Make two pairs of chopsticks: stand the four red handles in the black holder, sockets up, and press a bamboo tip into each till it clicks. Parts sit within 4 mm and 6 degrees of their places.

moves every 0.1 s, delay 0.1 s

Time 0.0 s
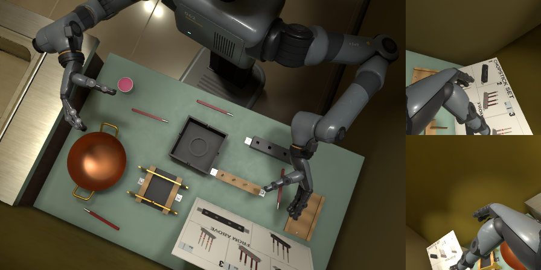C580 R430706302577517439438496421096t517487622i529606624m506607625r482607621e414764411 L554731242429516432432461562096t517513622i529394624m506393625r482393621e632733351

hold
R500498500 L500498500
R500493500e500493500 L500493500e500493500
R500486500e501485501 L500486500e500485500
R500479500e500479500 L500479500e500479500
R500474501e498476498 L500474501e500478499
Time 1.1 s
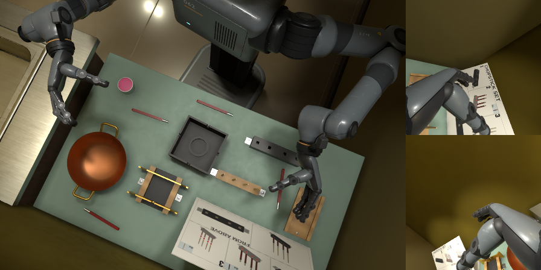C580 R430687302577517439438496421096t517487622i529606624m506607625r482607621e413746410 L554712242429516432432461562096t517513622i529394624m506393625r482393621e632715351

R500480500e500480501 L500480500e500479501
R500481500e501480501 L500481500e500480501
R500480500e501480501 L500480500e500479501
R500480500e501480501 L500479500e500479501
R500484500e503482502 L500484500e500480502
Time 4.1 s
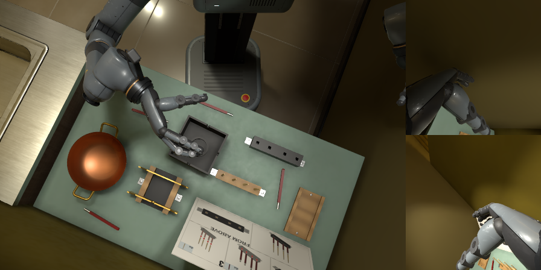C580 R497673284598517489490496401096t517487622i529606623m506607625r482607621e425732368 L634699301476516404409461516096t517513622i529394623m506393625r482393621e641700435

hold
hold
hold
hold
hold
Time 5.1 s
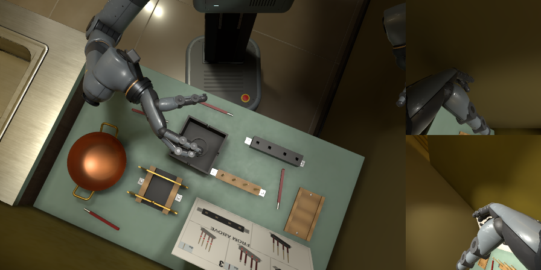C580 R498673285598517489490496401096t517487622i529606623m506607625r482607621e425732368 L634699301476516404409461516080t517513622i529394624m506438609r486436614e641700435

Lm500518466r501524454
hold
hold
L497501491500499504500t500499500i500503501r500500496
L494503481500498508500t500494502i499512502r500500498
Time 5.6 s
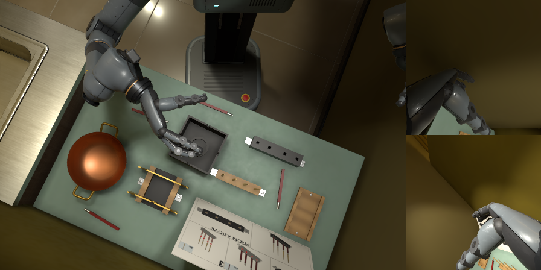C580 R497673285598517489490496401096t517487622i529606623m506607625r482607621e425732368 L633699300476515404410459516070t517513622i529395624m506456575r487460568e642701433

L491506472500497512500t500488502i498516499
L489508466500496515500t500486501i499513497
L488509465500495517500t500489499i499510491
L488510466501495518500t500492494i499511485
L488512469503495518500t500489487i499511488
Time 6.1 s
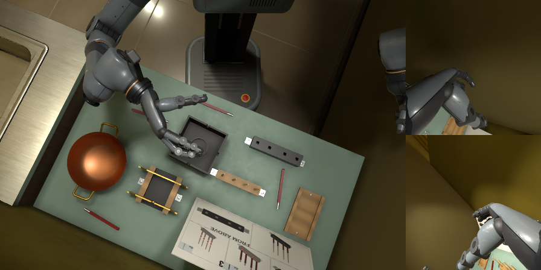C580 R498673285598518489490496401096t517487622i529606623m506607625r482607621e425732368 L628702284480509403422438510045t517497623i527415619m506456575r487460567e650702414

L488514471504494517500t500488486i499511493e509492457
L488515473505494517500t500489489i499511498e505495459
L489516475506494517500t500490495i499510500
L489518478506494516500t500491498i499505500
L490519481507494515500t500495499i500503500
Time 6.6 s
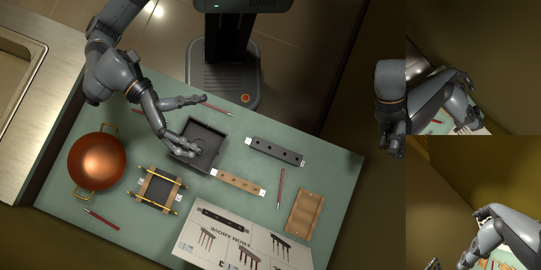C580 R497673285598517489490496401096t517487622i529606623m506607625r482607621e425732368 L622712268489513401448415495018t517479608i526433609m506456575r487460567e654702387

L490520483508493515500
L490520484508493515500t500499500
L489521485509493515500t500498500
L489522487510492514500t500497500
L489521489510492513500t500500499i500502499
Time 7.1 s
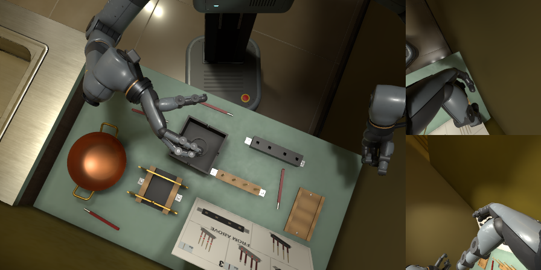C580 R498673285598517489490496401096t517487622i529606623m506607625r482607621e425732368 L617724259497527404476406474013t517475608i526434609m506456575r487460567e649709372

L490521491510491513500t500497499i499505498m500500498r500500498
L490521492510491513500t500499500i500501500m500500499r500499500
L490521493510491512500t500496499i500502499m500500498r500500499
L490521494510490511500t500499500i500497501m500500501r500500501
L489521494511490511500
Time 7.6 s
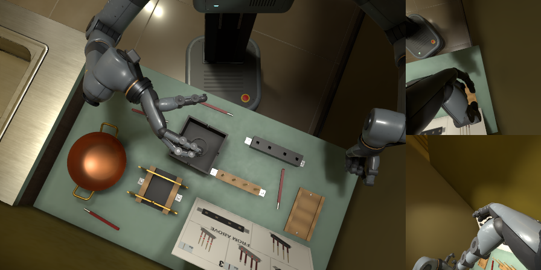C580 R498673285598517489490496401096t517487622i529606623m506607625r482607621e425732368 L612736255506545411504411455009t517472607i525437608m506456574r487460566e642715360

L489520495511490511500t500501501e483511482
L489520496511489511500e482511483
L489519497511489510500
L489518497510489510500
L489518498510488509500
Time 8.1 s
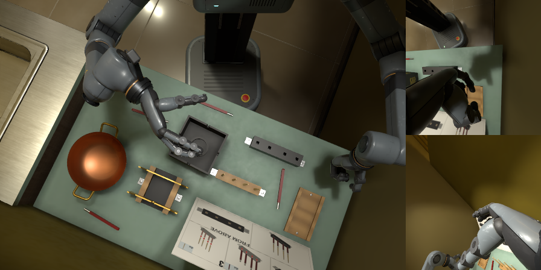C580 R497673285598517489490496401096t517487622i529606623m506607625r482607621e425732368 L606746253511562423528423442010t517473608i526435609m506456575r487460566e634719353

L488517498511488509500
L487516498511488509500
L487515498510487509500
L487515498510487508500
L488514499510487508500
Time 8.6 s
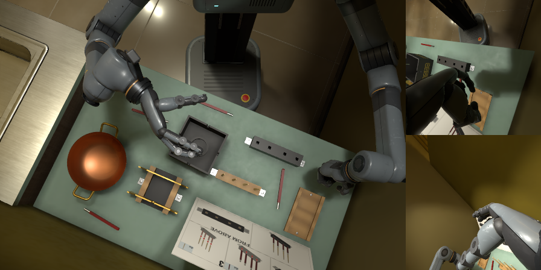C580 R497673285598517489490496401096t517487622i529606623m506607625r482607621e425732368 L599757252516580442557444439010t517473608i526435609m506456575r487460566e624722344

L487513499510487508500
L487512498510486508500
L486511498509486507500
L486511499509486507500
L486510499509486507500
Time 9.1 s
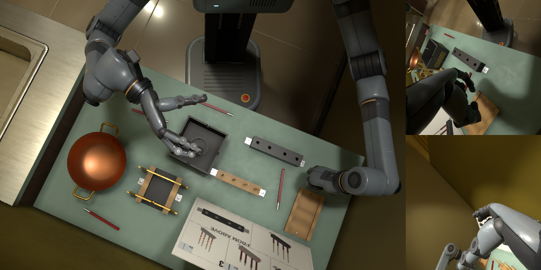C580 R497673285598517489490496401096t517487622i529606623m506607625r482607621e425732368 L592764252516591462578465449010t517473608i526435609m506456575r487460566e616722338

L485508498509485507500
L484507498508485506500
L485507498508485506500
L485506498507484506500e486504496
L484506498507484506500
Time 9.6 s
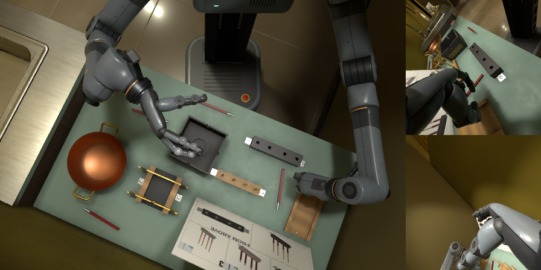C580 R497673285598517489490496401096t517487622i529606623m506607625r482607621e425732368 L584768251513597481594482470010t517473608i526435609m506456575r487460566e609722334

L484505498507484506500
L484503497507484506500
L483502497507484505500
L483501497506484505500
L484500497505485505500
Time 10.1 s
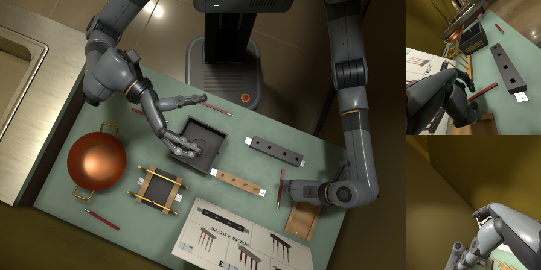C580 R498673285598517489490496401096t517487622i529606623m506607625r482607621e425732368 L574770250506600497600494498010t517473608i526435609m506456575r487460566e604724333

L487500498505487504500
L490500498503491503500
L494501499502494502500
L497501499
L499500500500499500500
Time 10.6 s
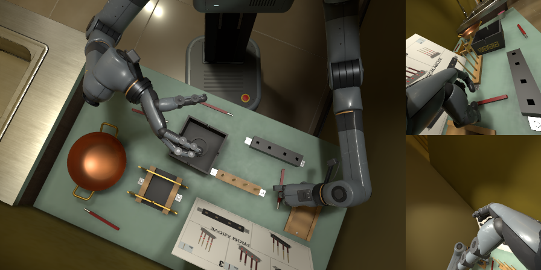C580 R497673285598517489490496401096t517487622i529606623m506607625r482607621e425732368 L569770250500600504599499514010t517473608i526435609m506456575r487460566e602725333

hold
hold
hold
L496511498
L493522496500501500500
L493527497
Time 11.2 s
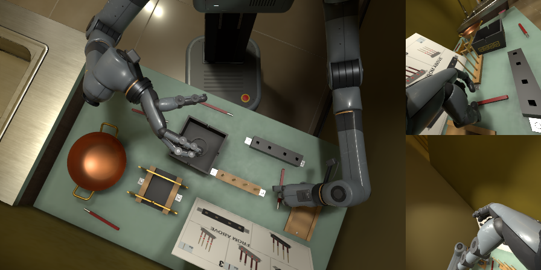C580 R498673285598517489490496401096t517487622i529606623m506607625r482607621e425732368 L569772249501600503599499514010t517473608i526435609m506456575r487460566e602725333

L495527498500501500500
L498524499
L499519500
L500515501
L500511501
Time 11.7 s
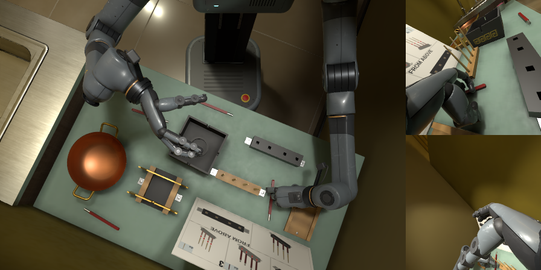C580 R498673285598517489490496401096t517487622i529606623m506607625r482607621e425732368 L567786248500600504599499513010t517473608i526435608m506456575r487460566e597723330

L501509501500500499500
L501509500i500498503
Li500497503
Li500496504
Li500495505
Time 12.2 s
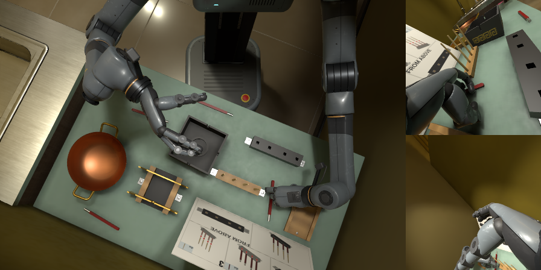C580 R497673285598517489490496401096t517487622i529606623m506607625r482607621e425732369 L566786248500600503599500513009t517473608i525438606m506456575r487460566e597722329

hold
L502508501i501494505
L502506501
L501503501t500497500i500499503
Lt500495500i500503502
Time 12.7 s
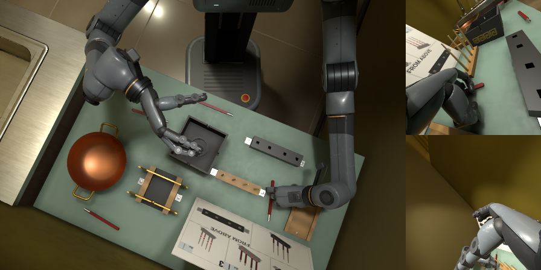C580 R498673285598517489490496401096t517487622i529606623m506607625r482607621e425732368 L567786248500600503599500513010t517472608i525436609m506456575r487460566e597722330

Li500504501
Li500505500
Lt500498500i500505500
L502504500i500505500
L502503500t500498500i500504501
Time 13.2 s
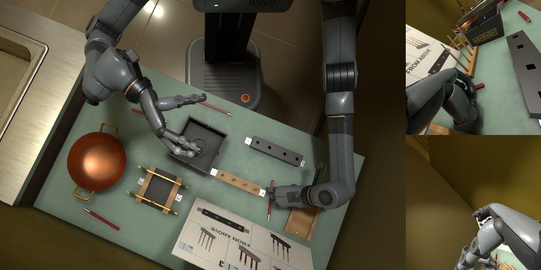C580 R497673285598517489490496401096t517487622i529606623m506607625r482607621e425732369 L566786248500600504599499513001t518467608i525443608m506456575r487460566e597722330

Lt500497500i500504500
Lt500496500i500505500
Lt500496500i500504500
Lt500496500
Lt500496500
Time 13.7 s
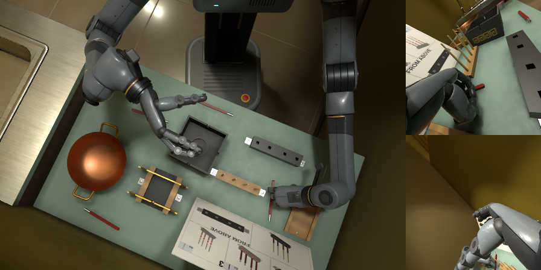C580 R497673285598517489490496401096t517487622i529606623m506607625r482607621e425732368 L566786248500600504599499513000t518463608i524449608m506456575r487460566e597722330

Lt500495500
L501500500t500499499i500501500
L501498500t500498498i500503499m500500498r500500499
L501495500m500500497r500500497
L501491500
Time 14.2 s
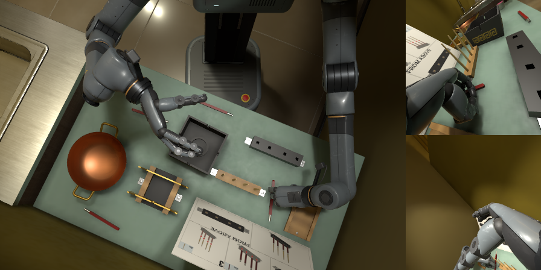C580 R498673284598517489490496401096t517487622i529606623m506607625r482607621e425732368 L567785248501600504599499513000t517461607i524450609m506456573r487460565e598723330

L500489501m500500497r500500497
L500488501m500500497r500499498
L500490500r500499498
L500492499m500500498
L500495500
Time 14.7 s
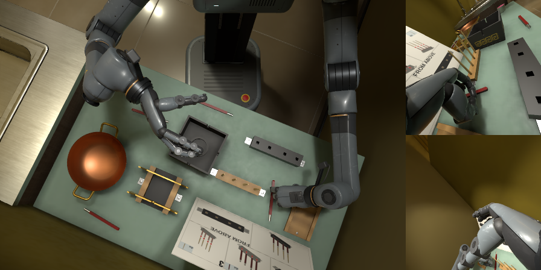C580 R498673285598517489490496401096t517487622i529606623m506607625r482607621e425732368 L567780248501600504599499513000t517461607i524450609m506456570r487459562e599723331

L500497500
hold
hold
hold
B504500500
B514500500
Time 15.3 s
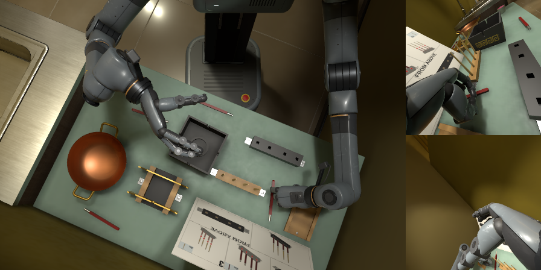C580 R497673285598517489490496401096t517487622i529606623m506607625r482607621e425732368 L567779248501600504599499513000t517461607i524450609m506456569r487459562e599723330

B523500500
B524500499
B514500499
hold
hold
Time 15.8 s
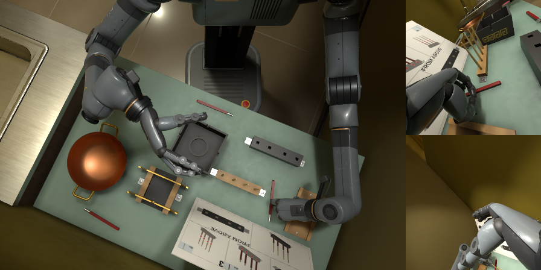C580 R497674273598518490490497401096t517487622i529606623m506607625r482607621e425732359 L566780237501600505599498513000t517461607i524450609m506456569r487459562e599723322

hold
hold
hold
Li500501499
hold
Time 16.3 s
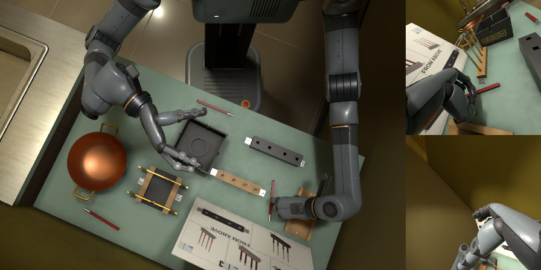C580 R497674275598517489490496401096t517487622i529606623m506607625r482607621e425732360 L566779239501600504599499513000t517461607i524450609m506456569r487459562e599723322

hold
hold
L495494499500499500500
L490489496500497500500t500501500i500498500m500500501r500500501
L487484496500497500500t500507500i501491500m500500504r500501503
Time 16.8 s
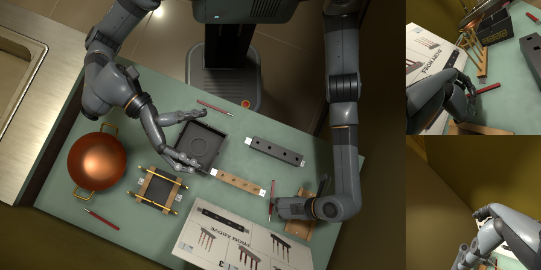C580 R497673276598517489490496401096t517487622i529606623m506607625r482607621e425732360 L566778239501600504599499513000t517461607i524450608m506456569r487459562e599723322

L487483498500497500500t500511501i501486501m500500506r500501505
L489485499500497500500
L493490499
L496495498500499501500t500503500
hold
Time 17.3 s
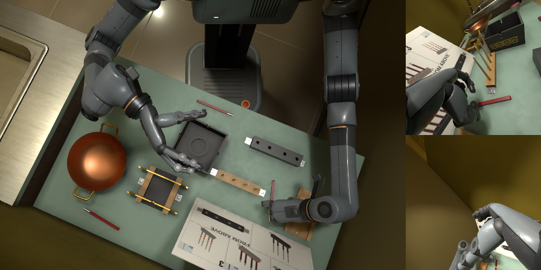C580 R497673276598517489490496401096t517487622i529606623m506607625r482607621e425732360 L560770238501600504598498518009t517471608i526436609m506456575r487460566e598723322

hold
hold
L499511501
L498523501500501499500
L497529501
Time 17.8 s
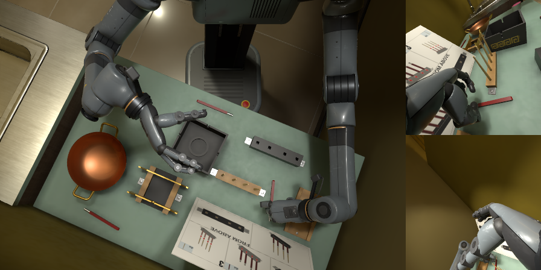C580 R497673276598517489490496401096t517487622i529606623m506607625r482607621e425732360 L559773238500600504598499519010t517473608i526435609m506456575r487460567e598723322

L497529500499501500500
L499524501499501500500
L499518501
L500513500
L500511500
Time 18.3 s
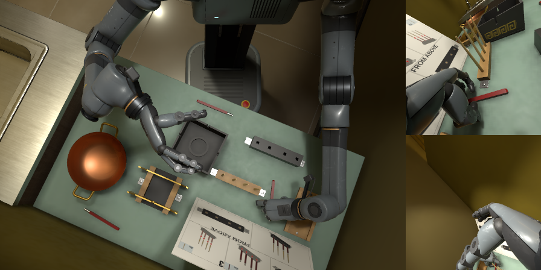C580 R497673276598517489490496401096t517487622i529606623m506607625r482607621e425732360 L558786238501600503599499517010t517473608i526435609m506456575r487460567e594723321

L500506500
Li500499500
hold
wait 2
L501501501t501497500i500502500
Lt500495500i499504500
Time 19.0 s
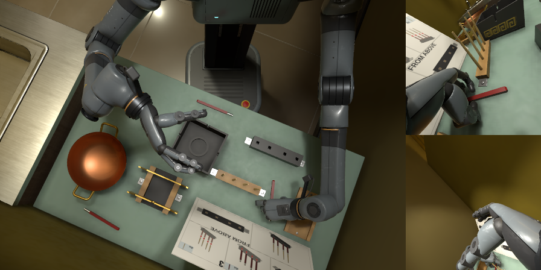C580 R497673276598517489490496401096t517487622i529606623m506607625r482607621e425732360 L558788238501600503599499517010t517473607i526436609m506456575r487460567e594722320

hold
L500501500i500504500
Li499504500
Li499504500
Lt500498500i499504500
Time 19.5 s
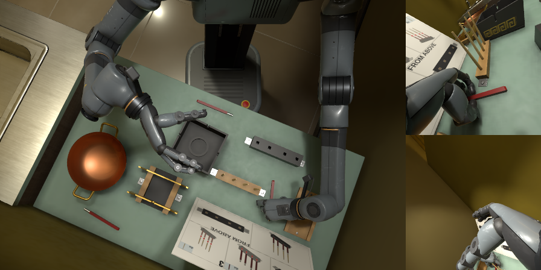C580 R497673276598517489490496401096t517487622i529606623m506607625r482607621e425732360 L558788238501600503598499517002t517468607i525442608m506456575r487460567e594723320

Lt500497500i499504500
Lt500496501i500504501
Lt500501500i500500501
Lt501499499i500501499m500500499r500500499
Lt501496498i500503497m500500497r500500497
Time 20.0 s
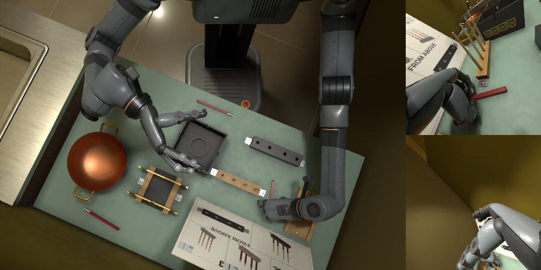C580 R497673276598517489490496401096t517487622i529606623m506607625r482607621e425732360 L558788238501600503598499517000t517467607i525445609m506456575r487460566e594723320

Lt501494498i500505497
L501499500t501495498m500500497r500500497
L501496500t501495498i500506497m500500497r500500497
L500492500m500500497r500500497
L499490500m500500497r500500497
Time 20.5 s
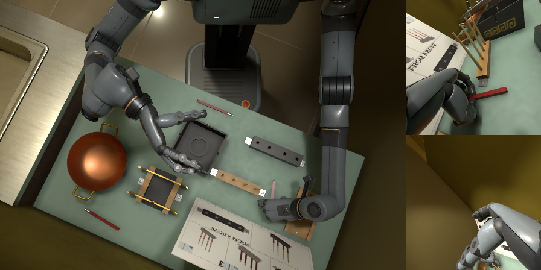C580 R497673276598517489490496401096t517487622i529606623m506607625r482607621e425732360 L558786238501600503598498517000t517465607i525445608m506456570r487460562e594723321

L500489500
L500489500m500500497r500499497
L500490500
L500491500
L500494500m500500497r500499498
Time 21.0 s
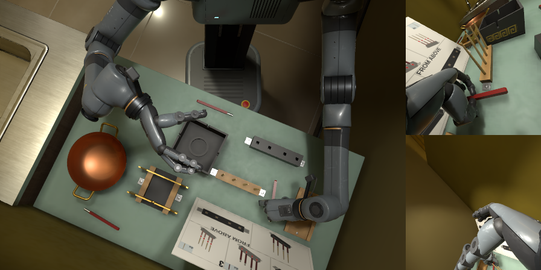C580 R497673276598517489490496401096t517487622i529606623m506607625r482607621e425732360 L558781238501600503598498517000t517465607i525445608m506456566r487459558e596723321

hold
hold
L508494506497500501500
L517487512493501502500e517523525
L526480518489502504500e523528536
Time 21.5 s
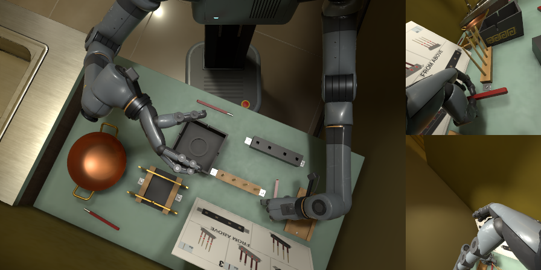C580 R497673276598517489490496401096t517487622i529606623m506607625r482607621e425732360 L561778240500600498599501517000t517465607i525445608m506456564r487458556e600728327

L531475522486502505500e526527540
L531473523484502505500
L527472521483503505500
L523472519483503505500
L520472517484503506500
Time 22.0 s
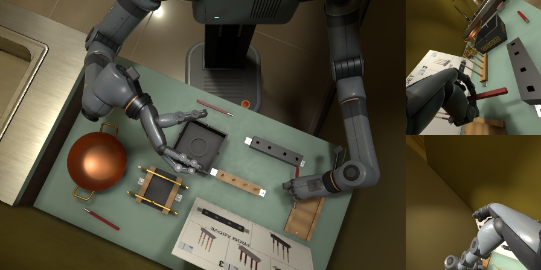C580 R498673276598517489490496401096t517487622i529606623m506607625r482607621e425732360 L575764250491595471599512511000t517465607i525445608m506456564r487458556e610739344

L516474515484503506500
L513475513483503506500
L509477511483503506500e496510523
L506479510483503505500
L503481510483502505500
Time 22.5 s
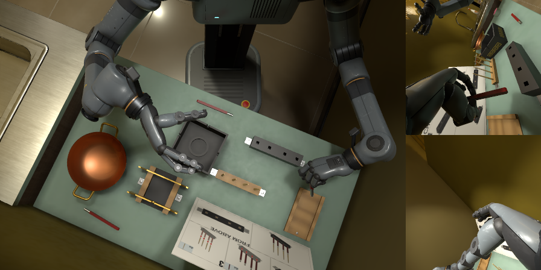C580 R497673276598517489490496401096t517487622i529606623m506607625r482607621e425732360 L582749257478578441597525498000t517465607i525445608m506456564r487458556e613745362

L502484510483502505500
L501487510483503506500
L499490509483503506500
L497495509483503505500
L497499511483503505500
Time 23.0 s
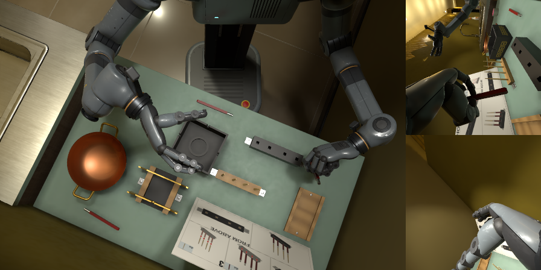C580 R497673276598517489490496401096t517487622i529606623m506607625r482607621e425732360 L581741262468553421593532484000t517465607i525445608m506456564r487458556e606750372

L497503512483502506500
L497508512483502506500e488505521
L497514514483503505500e494502523
L497518515484503505500e494501522
L498520515485502505500e493501519
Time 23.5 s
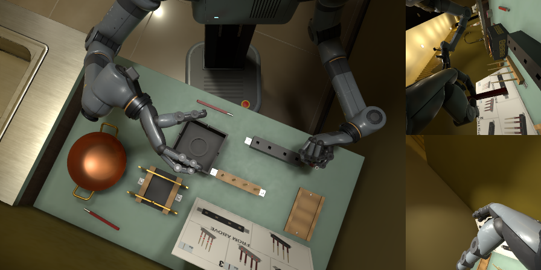C580 R497673276598517489490496401096t517487622i529606623m506607625r482607621e425732360 L579746269460522411589534468000t517465607i525445608m506456564r487458556e600752384

L499520514487501504500e496501515
L499516511490501503500e500500510
L499510507494501502500e502499506
L500505503497501500500e504498503
L500503501e506498502
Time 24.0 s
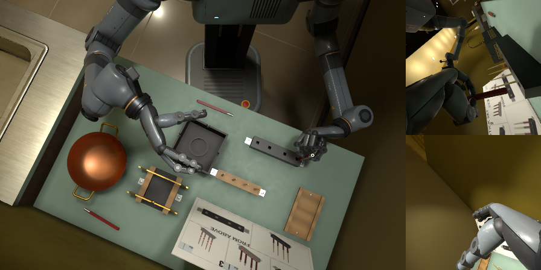C580 R497673276598517489490496401096t517487622i529606623m506607625r482607621e425732360 L579752274457506410586533461000t517465607i525445608m506456564r487458556e599752389

Le504499501
L500500500500500500500
hold
hold
L500503501501503501500
L499506501501506501500
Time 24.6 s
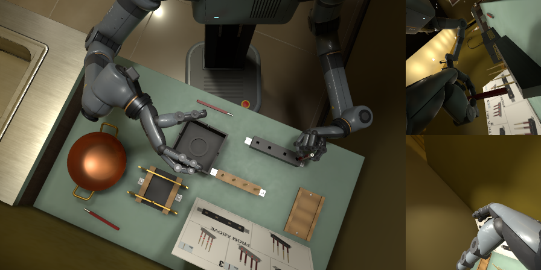C580 R497673276598517489490496401096t517487622i529606623m506607625r482607621e425732360 L579753274457506410586533461000t517465607i525445608m506456564r487458556e601752389

L499507500501505500500
L500506500500503500500
L500506501
L499506501
L500507500501500500500
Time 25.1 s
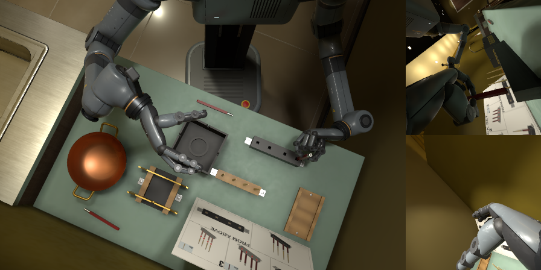C580 R497673276598517489490496401096t517487622i529606623m506607625r482607621e425732360 L578756274451506413583533455000t517465607i525445608m506456564r487458556e602752386

L500506500
L500503500
hold
hold
L500505500
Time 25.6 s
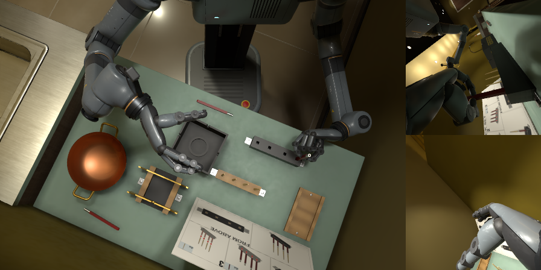C580 R497673276598517489490496401096t517487622i529606623m506607625r482607621e425732360 L578758274451506413583534456000t517465607i525445608m506456564r487458556e602752386

L500510500
L500512500
L500511500
L500510500
L500508500t500497499i499505497m500499500r500499500
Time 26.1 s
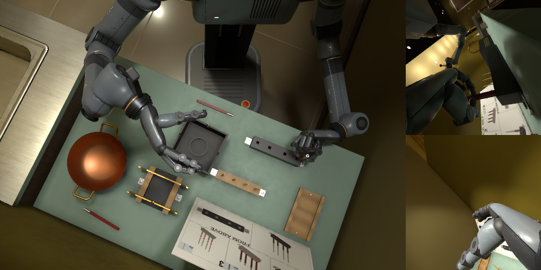C580 R497673276598517489490496401096t517487622i529606623m506607625r482607621e425732360 L578764274451506413583534456000t517465607i525445608m506456564r487458556e602752385

L500505500t500499500i500502499r500499500
Lt500501500i500499500m500501500r500501500
Lt500501500i500498500m500501500r500501500
L500500500t500502500i500498500
Lt500502500i500498500
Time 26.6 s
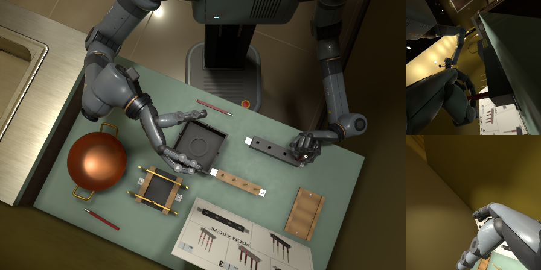C580 R497673276598517489490496401096t517487622i529606623m506607625r482607621e425732360 L578765274451506413583534456000t517467607i525444609m506456564r487458556e602752385

Li500498500
Li500497500m500500503r500501502
Li500497500m500500506r500501505
Lm500500508r500501508
Lm500500506
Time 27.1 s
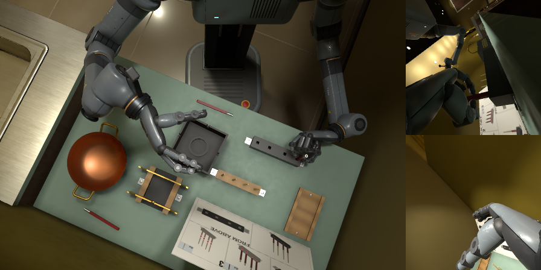C580 R497673276598517489490496401096t517487622i529606623m506607625r482607621e425732360 L578765274451506413583534456003t517468607i525440609m506457568r487459560e602752385

L501500500m500500505r500500505
L502500499
Lm500499502r500500502
hold
hold
